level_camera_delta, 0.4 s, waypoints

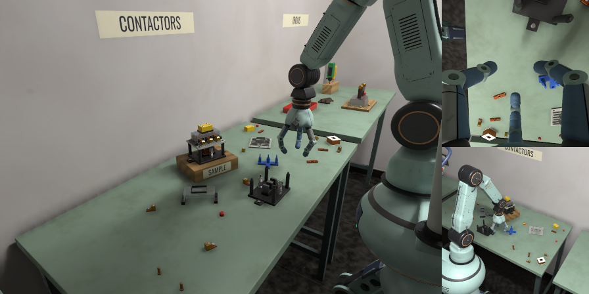R 249 404 876, -2 100 -2, -60 0 80, 62, tips 0 -39 147, 34 19 147, -34 20 147. Base. Camera 512, -1 41 91, 100 3 0

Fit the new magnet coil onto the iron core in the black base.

R583510616504540497501t500500500i500500500m500500500 B500500500
